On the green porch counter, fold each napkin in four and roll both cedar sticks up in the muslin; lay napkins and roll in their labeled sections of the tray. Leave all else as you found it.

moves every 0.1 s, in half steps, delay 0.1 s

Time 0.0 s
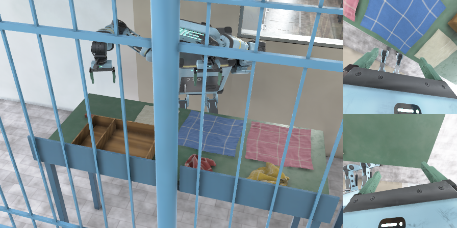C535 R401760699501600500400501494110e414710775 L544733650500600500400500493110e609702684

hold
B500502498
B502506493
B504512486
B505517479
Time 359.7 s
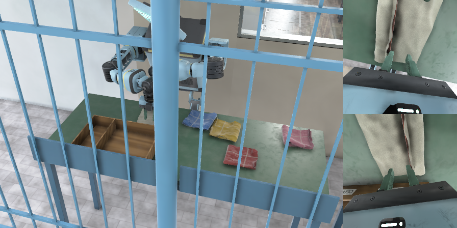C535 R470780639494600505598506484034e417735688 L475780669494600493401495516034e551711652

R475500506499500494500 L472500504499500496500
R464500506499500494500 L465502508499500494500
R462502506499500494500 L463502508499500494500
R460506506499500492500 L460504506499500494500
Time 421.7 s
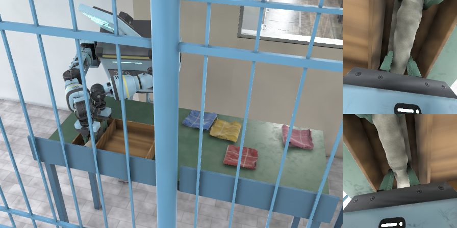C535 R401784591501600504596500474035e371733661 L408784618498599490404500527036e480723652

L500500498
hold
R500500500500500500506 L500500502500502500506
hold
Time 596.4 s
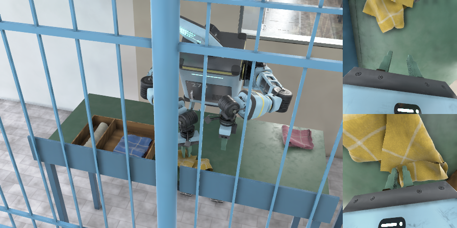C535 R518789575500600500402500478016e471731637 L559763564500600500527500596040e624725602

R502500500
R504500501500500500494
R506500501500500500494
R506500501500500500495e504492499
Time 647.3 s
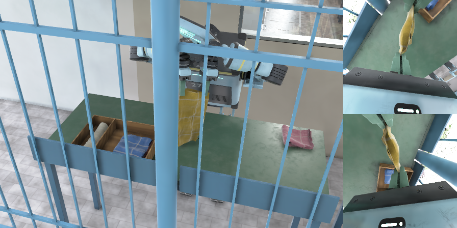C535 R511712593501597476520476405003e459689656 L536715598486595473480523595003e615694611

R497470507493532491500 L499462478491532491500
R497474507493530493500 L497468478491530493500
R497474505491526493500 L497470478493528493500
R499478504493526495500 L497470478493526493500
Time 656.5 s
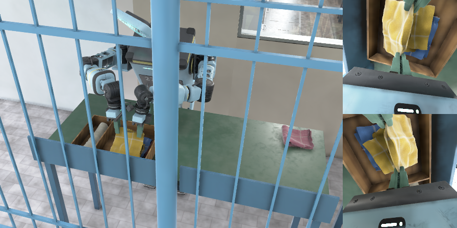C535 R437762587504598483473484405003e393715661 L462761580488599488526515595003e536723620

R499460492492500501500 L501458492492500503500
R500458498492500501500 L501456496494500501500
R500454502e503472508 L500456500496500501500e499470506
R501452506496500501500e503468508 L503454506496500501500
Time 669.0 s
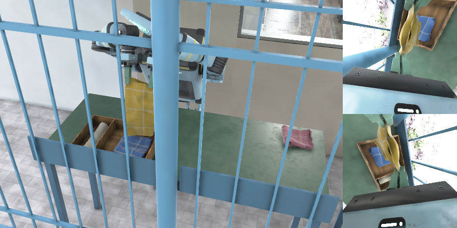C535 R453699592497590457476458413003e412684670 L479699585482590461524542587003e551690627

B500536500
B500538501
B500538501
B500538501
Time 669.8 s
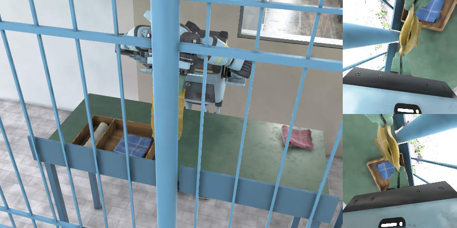C535 R484699584497590457476458412003e443684662 L510699577482590461523542588003e582690619

R500500498 B500529501
B500526500
B500522500
B500518500
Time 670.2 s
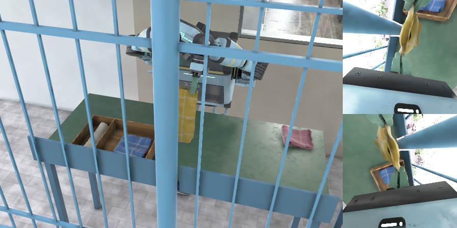C535 R497699580497590457477458412003e456684658 L523699573482590461523542588003e595690616

B500514501
B500510500
B500505500
hold
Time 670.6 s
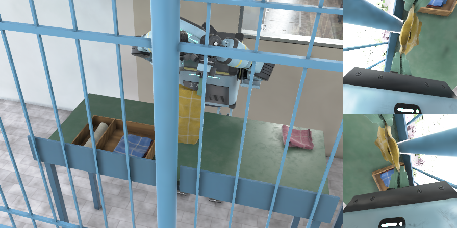C535 R504699578497590457477458412003e462684656 L529699572482590461523542588003e601690614

hold
hold
hold
R496510490 L496510490
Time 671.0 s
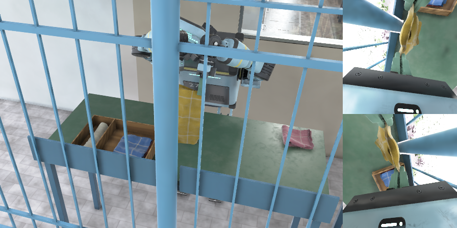C535 R503699578497590457476458412003e462684656 L529699572482590461523542588003e601690614

R489520481498500500500 L489520481498502500500
R486526478 L484526478
R489528480498502500500 L486526478
R491528483 L491528481498500500500
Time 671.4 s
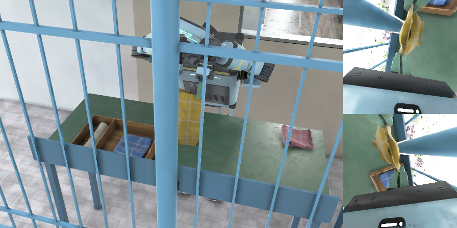C535 R502703575497590457477457413003e461686655 L527702568481590461524543587003e600692613

R493530483 L493528483
R495532483 L495532483
R495534483 L495536483502502500500
R496538485502500500500 L496536486
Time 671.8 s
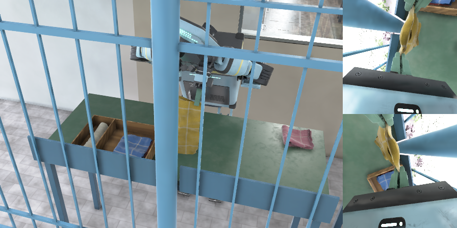C535 R500709572496590456476457413003e460690653 L526709564481590460524544587003e599696611

R498538490 L496536490502500500500
R503536504504500499500e490510500 L501536504504500499500
R505534517506500499500e483508505 L507536517506500499500
R507534529508500497500e479508505 L511534531508500499500
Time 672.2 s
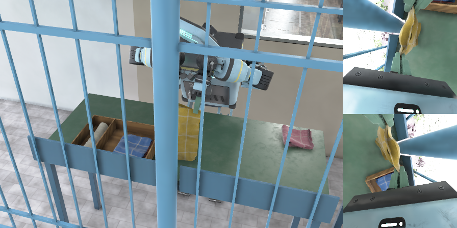C535 R500717570496591458476458412003e458693652 L525717563481591462524542588003e600700609

R510534537508500497500 L510534537508500497500e519510493
R510536537508500497500 L510538537510500496500e521510495
R510538535510500496500 L510538535510500496500
R512540535510500496500 L512538535510500498500
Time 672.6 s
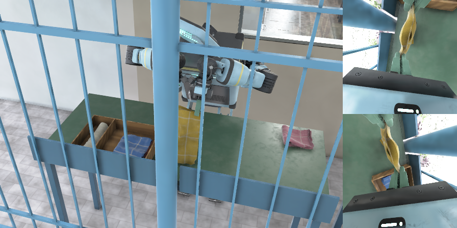C535 R502724577498593462475463410003e453695653 L527725570483593467525537590003e605703607

R512540535510500498500 L510538535510500498500
R512540537510500498500 L510540537510500496500
R510540537510500496500 L510540537510500496500
R510540537510500496500 L510542537510500496500
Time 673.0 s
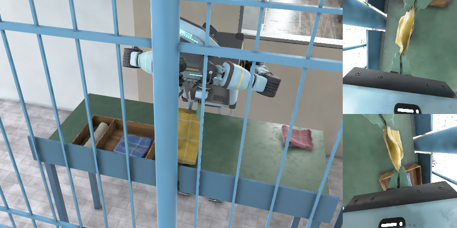C535 R504733584500595469475470408003e450698653 L529733577485595473525530592003e609708606

R512542537510500496500 L512542537510500498500
R512544537510500498500e486514502 L512542537510500498500
R512544535510500498500e488508504 L510542537510500496500
R510544535508500497500 L510544537510500496500
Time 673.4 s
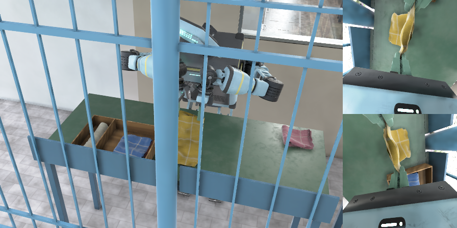C535 R506742592501597476474477406003e446702654 L532742585486597480526523594003e612713604

R510544535508500497500 L510544535508500499500
R510544535510500496500 L510544535508502499500
R511544533510500498500 L512542535508500497500e514514498
R509542533508500499500 L511542533510500496500
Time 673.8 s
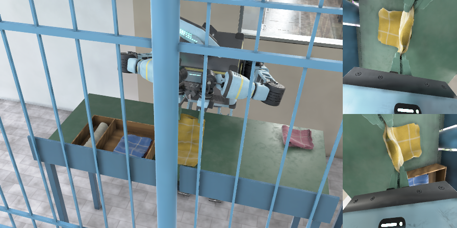C535 R508752600503598482474483405003e443705654 L534752593488598486526517595003e615718603

R509540533508500497500 L509540533510500498500
R509540533508500497500 L509540533508500499500
R511538533508500497500 L509538533508500497500
R511536533508500499500 L509536533508500497500
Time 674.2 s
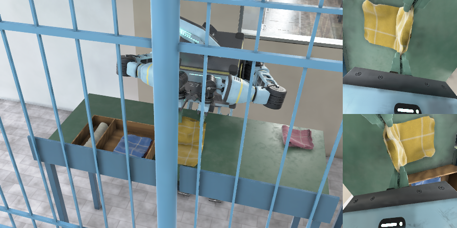C535 R510761607505599487473489404003e441709654 L536761600489599491526511596003e617722603

R509536533506500499500 L509536533506500499500
R509532531504498499500 L509532531504500499500
R509530531504500497500e494506503 L509530531506500499500
R509530531506500497500 L509528531
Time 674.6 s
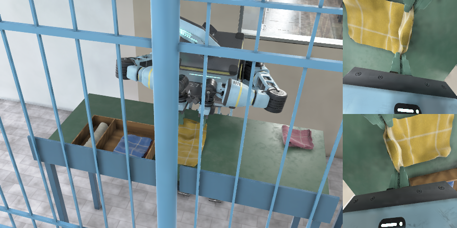C535 R512768614506599491474493404003e440713654 L538768607491599496526507596003e618726602

R509528531506500499500 L509528531504500497500
R509528529504500499500 L509528529506500497500
R508528527504500499500 L508528527
R506528525504500499500 L508528525504500499500
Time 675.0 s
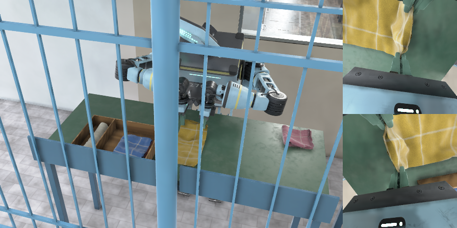C535 R514775621507600494473496404003e439715654 L539775614492600499526503596003e619730602

R508526523504500499500 L508526525504502499500e504508501
R507526521504500497500 L506526523504502499500
R507528521 L505526519
R503530520502500500500 L505530517502500500500
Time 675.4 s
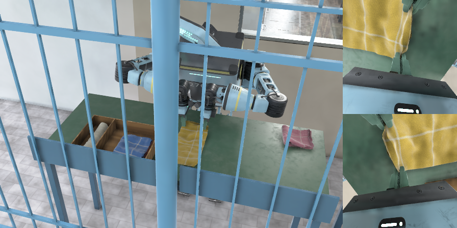C535 R516780626508600497473499404003e439718653 L541780619492600501527501596003e620732603

R504526514 L504526515
R504516510 L504516510
L501506504
hold
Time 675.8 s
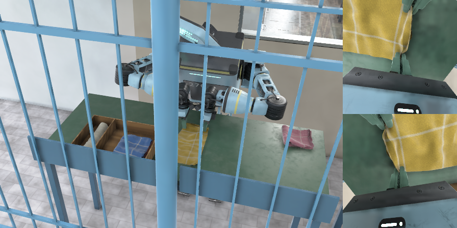C535 R517786629508600498473500404003e439721653 L542786622493600502527500596003e621736603

hold
L501500504500500500510
L503500508500500500518
L504500510
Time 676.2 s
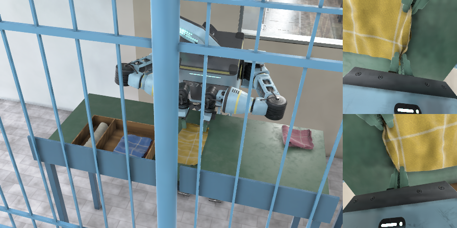C535 R516786629508600498473500404003e439721653 L542786623493600502527500596015e620736603

L504500510500500500508
L502498510
L501498508500500500509
L503500508
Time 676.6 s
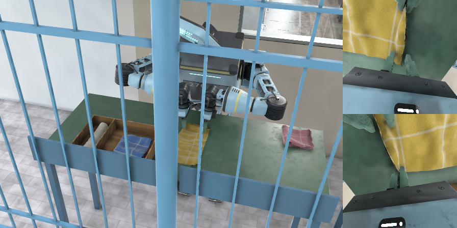C535 R516786629508600498473500404003e439721653 L543786625493600502527500596036e620736603

L504500510500500500508
L504500510
L502500510
hold
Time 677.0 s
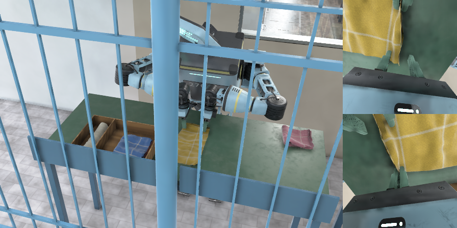C535 R516786629508600498473500404003e439721653 L543786627492600502527500596046e621736603

hold
hold
L504492497
L507482495
L509476493
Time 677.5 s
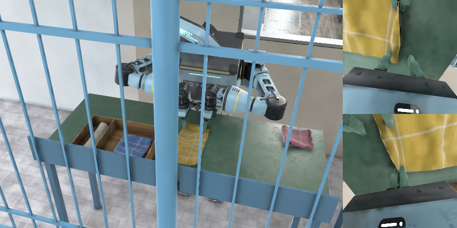C535 R516786629508600498473500404003e439721653 L543785627493600502527500596046e621736603

L509474493
L509476493
L507480495
L504488497
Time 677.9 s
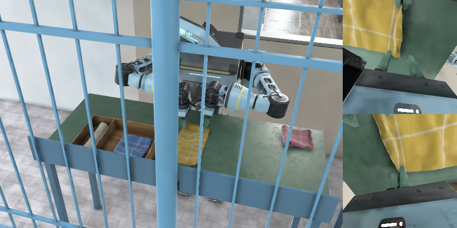C535 R516786629508600498473500404003e439721653 L545780626492600502527500596046e623733603

hold
hold
L500500500
L499498496
L496494474
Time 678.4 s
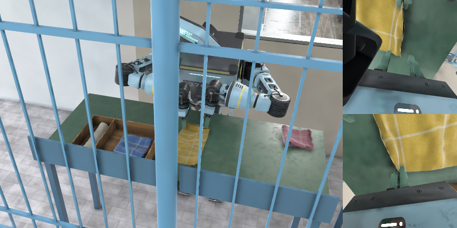C535 R516786629508600498473500404003e439721653 L546778625492600502527500596046e623732603

L494488450498500498500
L492486434496498499500e500484500
L489488431496498499503
L488490425496500499500
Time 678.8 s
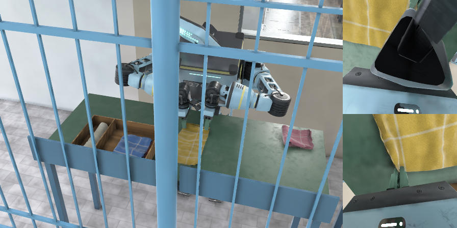C535 R516786629508600498473500404003e439721653 L545776616493600501526501596046e624730603

L487490417496500499500
L486494411495500497500
L484498409493500497500
L480502408494500499500e475494498
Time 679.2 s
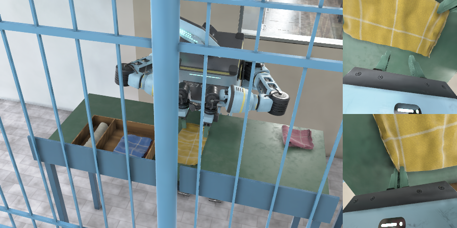C535 R516786629508600498473500404003e439721653 L542774599495600498526503596049e621729603

L480506408494500499504e465492497
L480512412494500499500
L481518418494500499503
R500502500 L482522426494500499500
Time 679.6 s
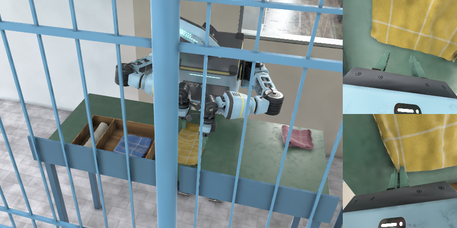C535 R516786629508600498473500404003e439721653 L538775579496600495526506596053e614729602

L481522432494500499500
L482524438
L485524446496498499500
L491516467
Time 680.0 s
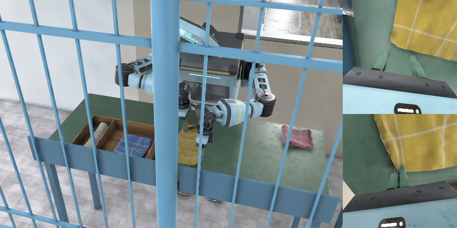C535 R516786629508600498473500404003e439721653 L535780564497600492527509596054e605731602

L496504488498500500500
hold
hold
L492504501504500499496
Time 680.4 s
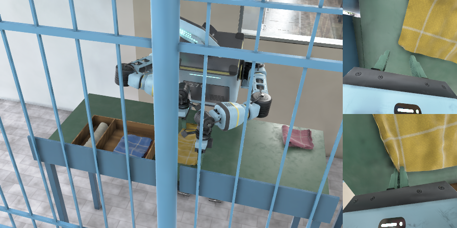C535 R516786629508600498473500404003e439721653 L534782560497600490526510596054e602732602

L485510504512500496489
L481514509515500496500
L483516509515500496500
L485518506512500496500
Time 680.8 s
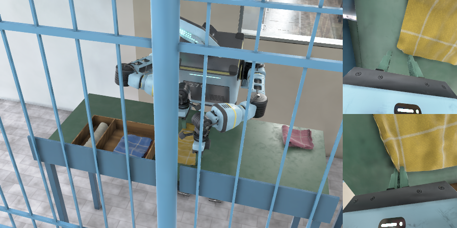C535 R516786629508600498473500404003e439721653 L531783561499600497526503596043e597733603

L488520504508500497500
L492520503
L494518503
L498512500
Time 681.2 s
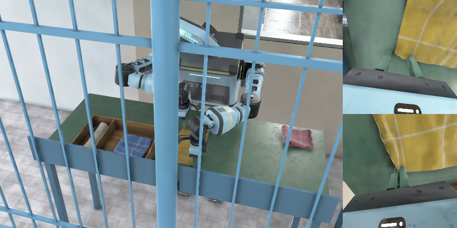C535 R516786629508600498473500404003e439721653 L528787562501600504526496596043e590735604

hold
hold
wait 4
L502500498
hold
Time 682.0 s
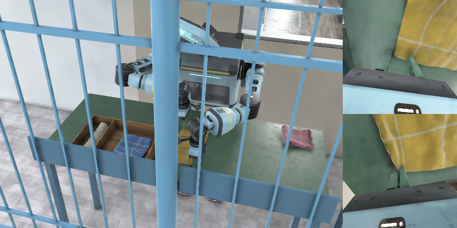C535 R516786629508600498473500404003e439721653 L528789562501600503526496596043e590736604

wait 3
L500502502
L500504502
L500506500
L500506500
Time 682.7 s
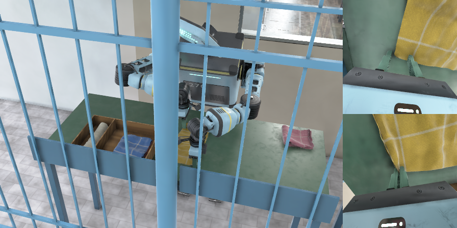C535 R516786629508600498473500404003e439721653 L528789562501600503526496596043e590736604

L500506500
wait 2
L500506500500500500495
L500506502
L501506504500500500495
L503504504
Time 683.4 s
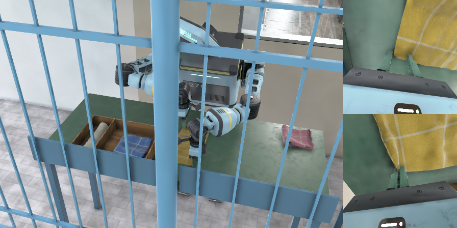C535 R516786629508600498473500404003e439721653 L528789562501600504526496596038e590736604

L503506504500500500494
L501506506
L501504506498500500497
hold
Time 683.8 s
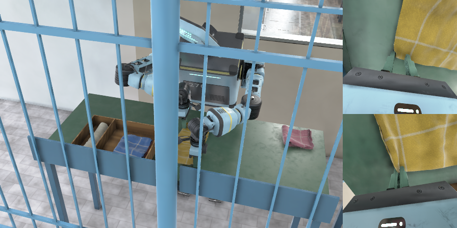C535 R516786629508600498473500404003e439721653 L529789563501600504526496596027e592736604

L501506504500500500496
L501506506
L501506506500500500496
L501504506
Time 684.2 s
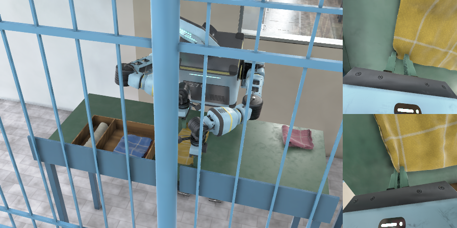C535 R516786629508600498473500404003e439721653 L529789564501600503526497596021e593736604

L503506504500500500495
L503506504
L501504506500500500494
L502504510500500500494
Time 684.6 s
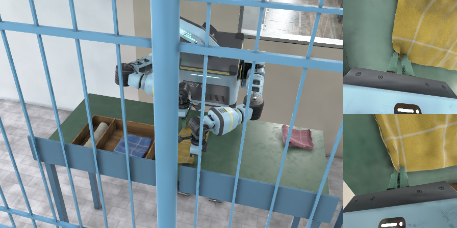C535 R516786629508600498473500404003e439721653 L529789565501600503526497596012e594737604

L503506508
L503506506502500498495
hold
L500504500
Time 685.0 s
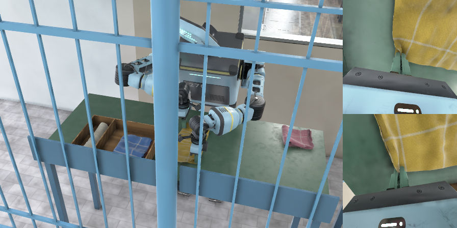C535 R516786629508600498473500404003e439721653 L530789566501600503526497596002e595737603

L500504500500500500500
hold
hold
L500494502
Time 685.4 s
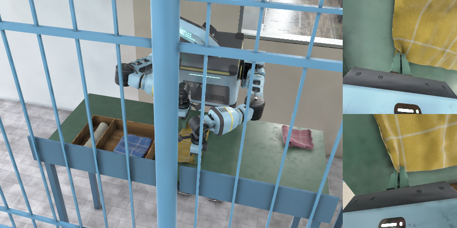C535 R516786629508600498473500404003e439721653 L530789566501600503526497596002e595737603

L501486504
L499478504
L497474505
L493472507
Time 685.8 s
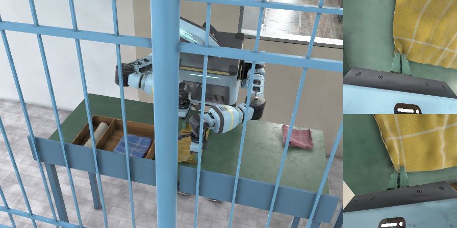C535 R516786629508600498473500404003e439721653 L530786567501600503526496596002e596736603

L491472509
L489472510
L487472510
L484476513
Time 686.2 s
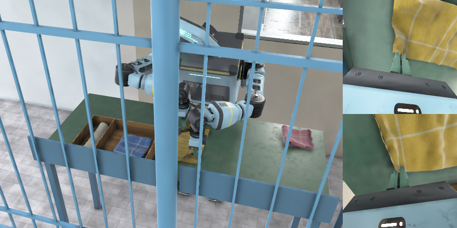C535 R516786629508600498473500404003e439721653 L528780568501600503526497596002e595733603

L484480513
L483482511
L487484510
L491492507
